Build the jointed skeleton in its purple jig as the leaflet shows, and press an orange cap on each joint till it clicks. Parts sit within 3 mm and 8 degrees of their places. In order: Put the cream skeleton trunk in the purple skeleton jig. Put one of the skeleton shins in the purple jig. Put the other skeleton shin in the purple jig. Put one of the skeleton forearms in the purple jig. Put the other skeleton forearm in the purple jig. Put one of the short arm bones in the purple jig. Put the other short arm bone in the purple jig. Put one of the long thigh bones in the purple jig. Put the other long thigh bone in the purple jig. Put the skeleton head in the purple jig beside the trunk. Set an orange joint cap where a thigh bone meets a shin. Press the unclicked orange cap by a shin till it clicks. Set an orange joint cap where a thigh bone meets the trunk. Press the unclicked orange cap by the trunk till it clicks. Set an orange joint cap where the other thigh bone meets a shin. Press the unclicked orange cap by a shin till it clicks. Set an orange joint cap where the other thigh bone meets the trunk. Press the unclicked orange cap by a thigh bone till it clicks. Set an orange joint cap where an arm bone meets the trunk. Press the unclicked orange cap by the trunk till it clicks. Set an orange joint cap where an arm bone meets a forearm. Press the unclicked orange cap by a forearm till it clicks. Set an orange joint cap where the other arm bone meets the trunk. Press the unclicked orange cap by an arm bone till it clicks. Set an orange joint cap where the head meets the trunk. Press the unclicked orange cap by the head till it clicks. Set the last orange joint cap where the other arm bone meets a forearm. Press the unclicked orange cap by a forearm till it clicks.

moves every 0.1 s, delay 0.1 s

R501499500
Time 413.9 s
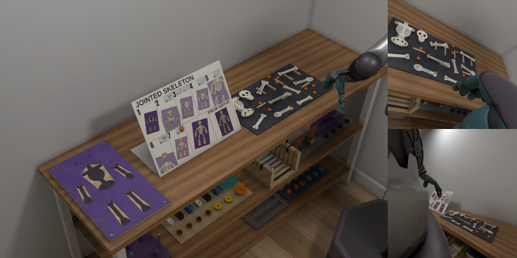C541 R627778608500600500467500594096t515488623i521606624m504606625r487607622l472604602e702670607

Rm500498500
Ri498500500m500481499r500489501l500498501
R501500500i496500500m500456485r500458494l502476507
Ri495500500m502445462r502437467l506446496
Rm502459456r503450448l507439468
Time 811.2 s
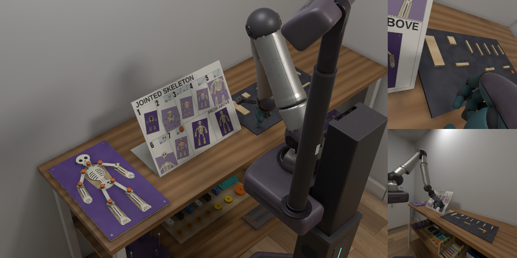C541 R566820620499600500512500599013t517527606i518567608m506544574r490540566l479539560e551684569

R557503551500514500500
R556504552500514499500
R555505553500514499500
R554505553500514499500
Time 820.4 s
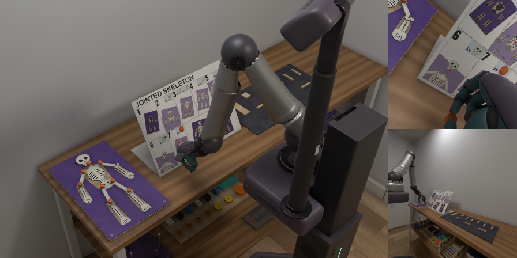C541 R492821558500600501442499581003t518533607i519558608m506545565r490542557l478541552e531684533

R428499483500486501500e483514492
R427499493499486501500
R428499507499485501500
R430499520500485501500
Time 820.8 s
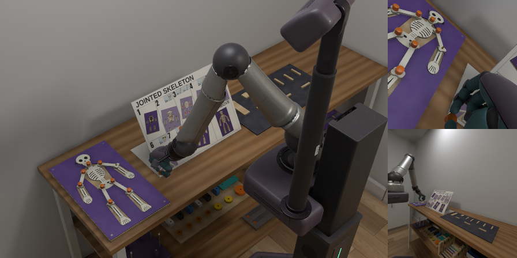C541 R469821552500600501430500571003t518533607i519558608m506545565r490542557l478541552e526688529

R434498532500486501500
R437498541500486501500
R440499545500487501500
R443502545500489501500
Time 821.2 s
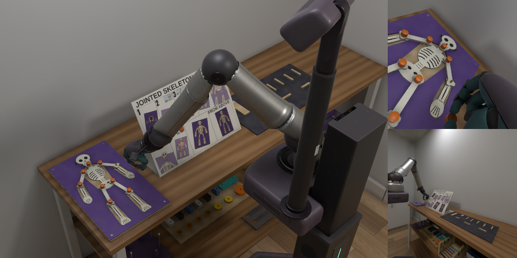C541 R447821562500600500420500559003t518533607i519558608m506545565r490542557l478541552e519695532

R450507541500492501500
R460513536
R474517525
R486519514500499501500
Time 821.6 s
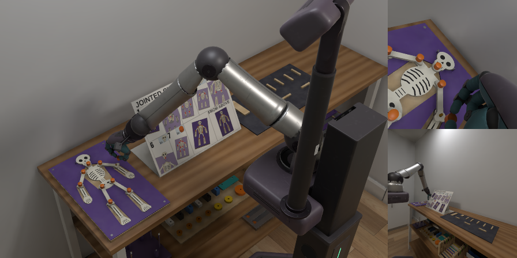C541 R431824574500600500415500552003t518533607i519558608m506545565r490542557l478541552e515706551

R494514506t501504497m500500499r500501499
hold
hold
hold
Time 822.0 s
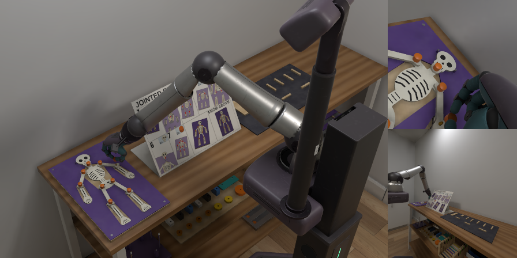C541 R428829577500600500414500552003t518533606i519558608m506545564r490543557l478541552e512712555

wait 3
R503499500
hold
R503499500
hold
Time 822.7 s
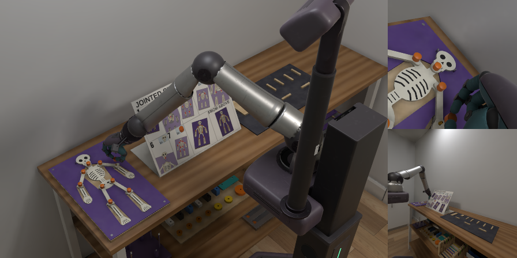C541 R428829577500600500414500552003t518533606i519558608m506545564r490543557l478541552e512712555

hold
R501501500500499501500
R501503500499499502500e495502491
R502507500498499504500e489504476
R502508500497498505500e484507461
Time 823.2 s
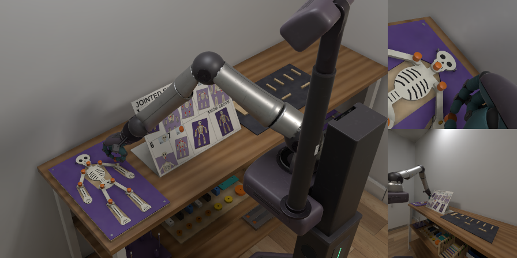C541 R428829577499600500414499551003t518533606i519558608m506545564r490543557l478541552e512712554

R502510500
R502509500499498503500
R502508501
R501506500
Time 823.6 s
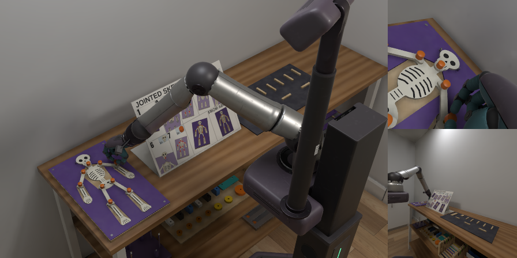C541 R428833577495600497413497550003t518533606i519558608m506545564r490543557l478541552e507714542

hold
hold
hold
hold
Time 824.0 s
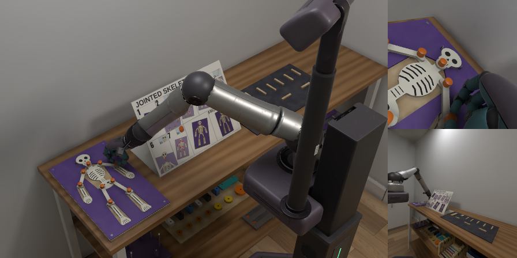C541 R428834577494600497413496549003t518533606i519558608m506545564r490543557l478541552e505717536

Rt500502498i500497498
Rt500501500i500499500
Rt500499500i500501500
Rt500496501i500503500
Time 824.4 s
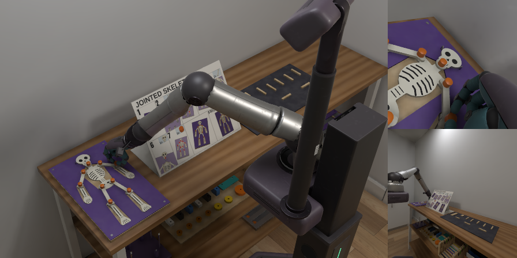C541 R428834577494600497413496549003t518533606i518559608m506545564r490543557l478541552e505717536

Rt500495501i500505500
Rt500497500i500505500m500499504r500498504l500499503
Ri499503499m500500506r500499504
Rt499501499m500500506r500499503
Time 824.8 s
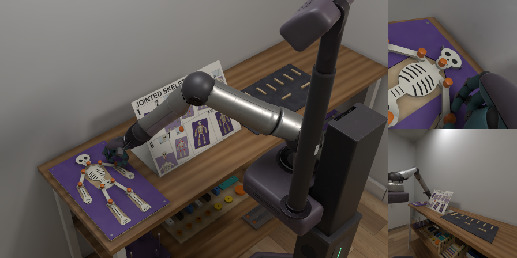C541 R428834577494600497413496549010t518529607i519563608m506544565r490542557l478541552e505717536

Rm500500506r500498504l501498503
Rm500499505r500498504l501498503
Rl501499503
Rr500500502
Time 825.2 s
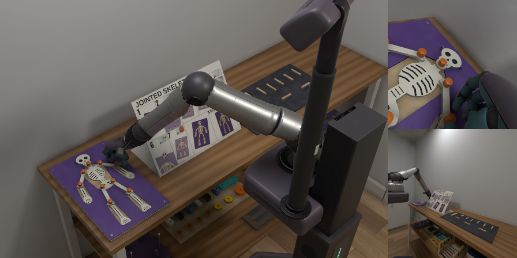C541 R428834577494600497413496549010t517530606i518564607m506544573r490540563l479538557e505717536

R502498500r500500502l500500501
R502497500l500500501
R502497500500500499500r500501501
R503500499501501497500l500501501
R501495500502501496500e521492566
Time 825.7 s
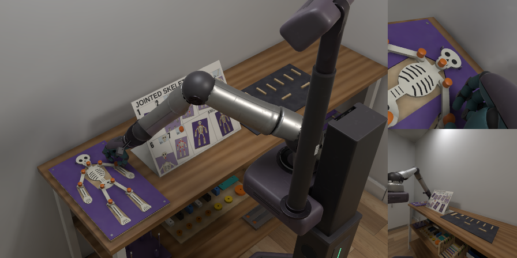C541 R428834577494600497413496549009t517530606i518565607m506543574r490540566l479538559e505716537

R501492501502500496500
R500489502502500497500
hold
hold
